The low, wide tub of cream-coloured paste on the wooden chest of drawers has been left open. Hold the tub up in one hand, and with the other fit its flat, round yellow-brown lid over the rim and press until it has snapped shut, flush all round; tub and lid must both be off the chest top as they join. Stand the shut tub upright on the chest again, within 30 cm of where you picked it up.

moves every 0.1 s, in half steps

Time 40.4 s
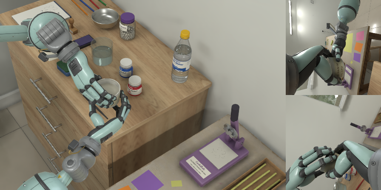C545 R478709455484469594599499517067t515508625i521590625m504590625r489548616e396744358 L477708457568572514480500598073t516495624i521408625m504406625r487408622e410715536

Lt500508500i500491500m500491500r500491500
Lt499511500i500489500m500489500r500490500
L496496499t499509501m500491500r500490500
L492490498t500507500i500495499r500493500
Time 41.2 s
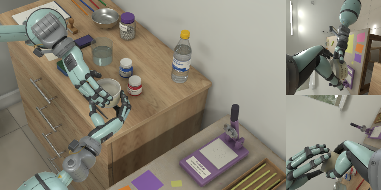C545 R479709455484469594599499517067t515508625i521590625m503590625r489548616e396744358 L473703456569571514480500598096t515509624i521394624m504394626r487393622e412713535

L470450496i500502501r500503500
L478462495i500502501m500502500
L484476497i500502501
L490488500m500503500
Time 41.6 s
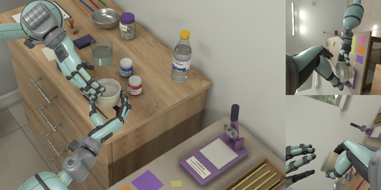C545 R478709455484469594599499517067t515508625i521590625m503590625r489548616e396744358 L469695455568572514480500598096t515509624i521397625m504395625r487396622e416709533

L494494501
hold
hold
L496498511499498504500t500497500m500501500r500501500
L492496527498496508500t500494500i500504500m500505500r500505500
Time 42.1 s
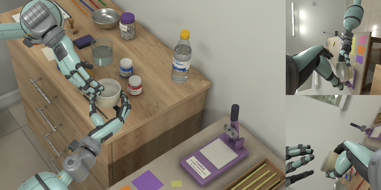C545 R478709455484469594599499517067t515508625i521590625m503590625r489548616e396744358 L469695456568572514480500598096t515508624i521397625m504397625r487397622e416708533

L485496550496490511500t500491500i500507500m500508500r500508500
L481496572492486517500t500490500i500509500m500510500r500510500
L477502589491484523500t500490500i500510500m500510500r500510500
L475510597491482525500t500490500i500510500m500511500r500511500
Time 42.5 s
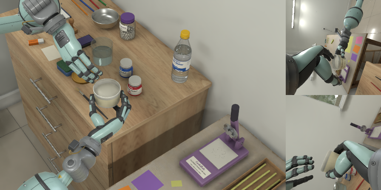C545 R478709455484469594599499517067t515508625i521590625m503590625r489548616e396744358 L465695470557581516471501596074t515497624i521408626m504408625r487408622e407705543

L476524595490480527500t500489500i500511500m500511500r500511500e432498549
L479540592490478527500t500489500i500511500m500511500r500511500e432504539
L479556588490478527500t500489500i500511500m500511500r500511500e433518529
L480566586492480527500t500492500i500505500m500505500r500505500e442536514
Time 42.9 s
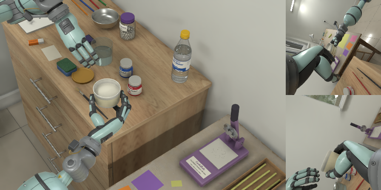C545 R478709455484469594599499517067t515508625i521590625m503590625r489548616e396744358 L460703489538591517457501590046t515483624i521422626m504422626r487422622e389704555

L480572584490480527500t500498500i500505500m500505500r500505500e451546502
L480574584490480527500t500498500
L481574582492480527500t500494499i500506499m500503499
L479572579492480527500t499500500i500501500m500501500
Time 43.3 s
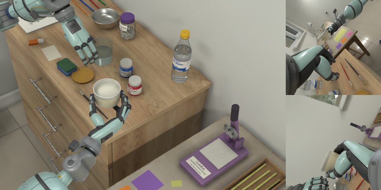C545 R478709455484469594599499517067t515508625i521590625m503590625r489548616e396744358 L456718507518597514444498583036t515478624i521428625m504427625r487427622e376715555

L479572579493480525500t499500500
L481572578493480525500t500502500
L484576568493484521500
L487576552494488517500
